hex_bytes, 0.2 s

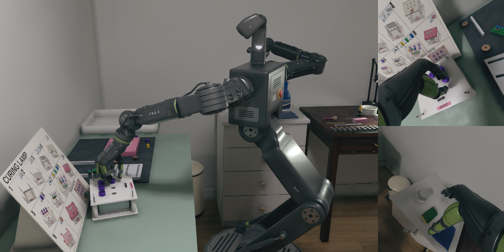R 381 404 2170, -1 100 2, -34 -2 94, 96, tips 15 -12 123, 21 106 124, 4 106 125, -13 107 122, -28 104 102. L -279 571 1176, 14 99 5, 95 -15 27, 20, tips 15 -27 125, 23 -58 122, 7 -67 125, -10 -40 66, -21 -39 60. Base. Camera 661, -1 31 95, 100 2 0

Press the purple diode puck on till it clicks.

8008008008008008000008008008008008008008008008008008008008008008008088177B1800800800ABB80080080080D7C8803800800800800800800800800800800800800
